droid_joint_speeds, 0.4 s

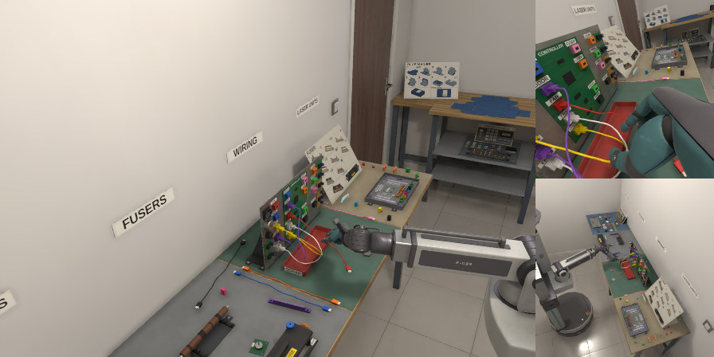R joints -8 93 31 -55 -68 139, 698 -70 1018, 78 -13 -61, -20 -98 -4, 11, tips 15 26 122, 15 69 123, 6 36 87, -9 32 79, -18 32 70. Torso joints 601. Base. Camera 410 1174 1964, 34 -81 -47, -94 -35 -6

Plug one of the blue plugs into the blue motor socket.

[0.00, 0.00, 0.002, 0.00, 0.00, 0.00, 0.88, 0.000, 0.000, 0.000, 0.000, 0.000, 0.000, 0.000, 0.000, 0.000, 0.000, 0.000, 0.000, 0.000, 0.000, 0.000, 0.000, 0.111, 0.128, 0.000]
